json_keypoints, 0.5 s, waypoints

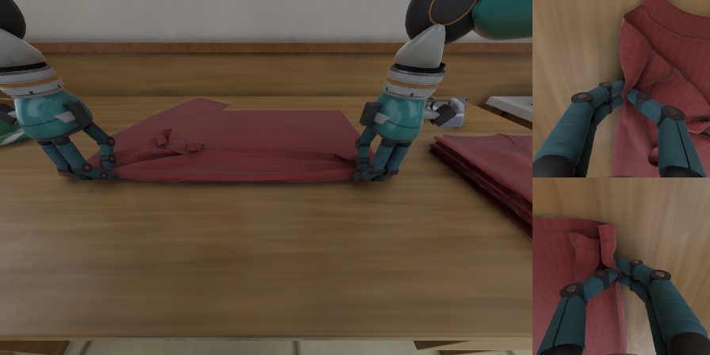R 453 -190 825, 0 1 -100, -100 -3 0, 0, tips 0 -12 144, 12 1 145, -12 1 146. L 459 319 824, 0 0 -100, 100 0 0, 1, tips 0 16 145, 12 -3 146, -12 -2 147. Base. Head 0 42. Camera 192 0 1050, 74 0 -67, 0 -100 0
{"right": {"points": [453.4, -191.1, 945.0, 463.3, -190.1, 825.0, 443.3, -190.7, 825.0], "thumb": [0.0, -12.1, 144.1], "index": [11.5, 1.1, 145.4], "middle": [-11.5, 1.1, 146.3]}, "left": {"points": [459.8, 319.6, 944.3, 469.9, 319.3, 824.3, 448.6, 319.3, 824.4], "thumb": [0.0, 15.9, 144.9], "index": [11.5, -2.7, 146.4], "middle": [-11.5, -2.2, 146.7]}, "base": [0.0, 0.0, 0.000], "head": [-0.001, 0.733]}

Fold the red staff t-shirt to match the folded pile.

{"right": {"points": [422.3, -191.6, 944.9, 432.0, -190.6, 824.9, 411.5, -191.1, 824.9], "thumb": [0.0, 11.8, 131.2], "index": [11.5, -16.4, 134.8], "middle": [-11.5, -19.6, 134.2]}, "left": {"points": [429.4, 320.3, 945.0, 437.8, 319.0, 824.9, 417.8, 319.0, 825.2], "thumb": [0.0, -10.9, 130.8], "index": [11.5, 17.5, 134.7], "middle": [-11.5, 18.7, 133.8]}, "base": [-0.2, -0.1, 0.000]}
